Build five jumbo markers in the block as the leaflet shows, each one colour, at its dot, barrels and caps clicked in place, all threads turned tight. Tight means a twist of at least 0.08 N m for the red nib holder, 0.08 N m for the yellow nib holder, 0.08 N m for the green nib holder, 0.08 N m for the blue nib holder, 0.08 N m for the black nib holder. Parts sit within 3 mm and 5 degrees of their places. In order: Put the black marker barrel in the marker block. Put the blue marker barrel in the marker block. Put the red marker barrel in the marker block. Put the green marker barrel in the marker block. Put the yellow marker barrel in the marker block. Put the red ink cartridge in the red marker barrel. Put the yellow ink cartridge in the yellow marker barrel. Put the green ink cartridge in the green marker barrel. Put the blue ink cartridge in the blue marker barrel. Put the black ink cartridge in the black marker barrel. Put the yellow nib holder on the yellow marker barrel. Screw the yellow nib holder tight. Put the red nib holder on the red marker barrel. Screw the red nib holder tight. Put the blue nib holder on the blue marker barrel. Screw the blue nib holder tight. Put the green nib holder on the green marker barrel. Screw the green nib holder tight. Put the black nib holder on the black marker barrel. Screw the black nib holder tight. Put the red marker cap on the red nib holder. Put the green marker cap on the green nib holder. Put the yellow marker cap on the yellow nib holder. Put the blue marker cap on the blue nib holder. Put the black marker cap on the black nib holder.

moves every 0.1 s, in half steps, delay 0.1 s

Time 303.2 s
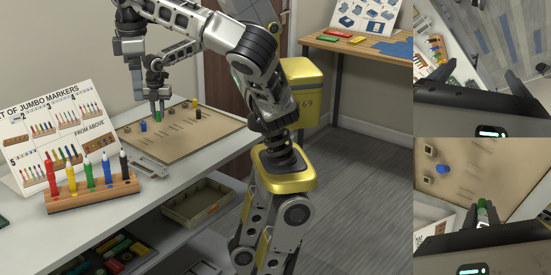C528 R446704678500600500599500485021e507638715 L456607514500600500512500401110e518578488

R450470411500502500500e414530459
R448472412e412524451
R450474409
R450472409
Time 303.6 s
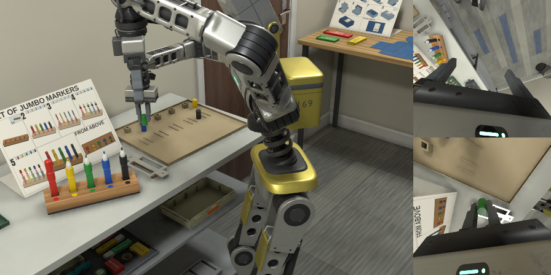C528 R435698659500600500599500484021e489645707 L456607514500600500512500401110e518578488

R448472410
R448474410
R450476409
R450476409
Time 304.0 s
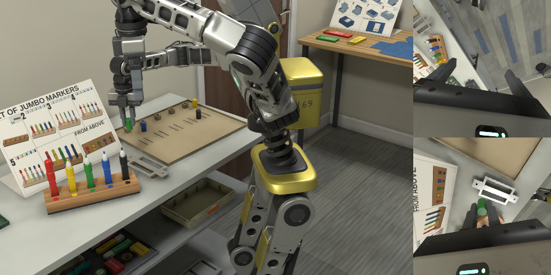C528 R424692640500600500599500484021e472648692 L456607514500600500512500401110e518578488

R448476410
R448476410499502502500
R448478410
R449480407
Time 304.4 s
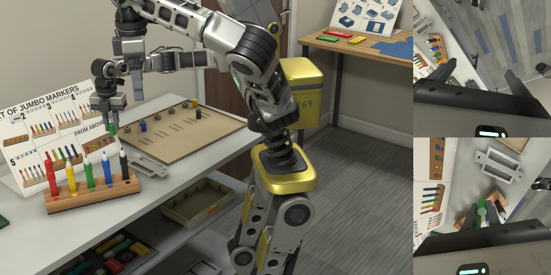C528 R413686620500600500599500483021e459646674 L456607514500600500512500401110e518578488

R449484407
R448488412
R452494419
R465508440
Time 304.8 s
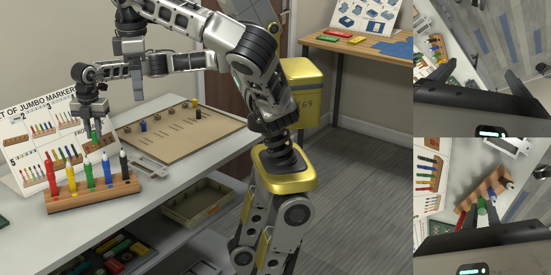C528 R402683601500600500599500483021e452641651 L456607514500600500512500401110e518578488

R477518464
R488516484
R497506497500500500500
R500502500
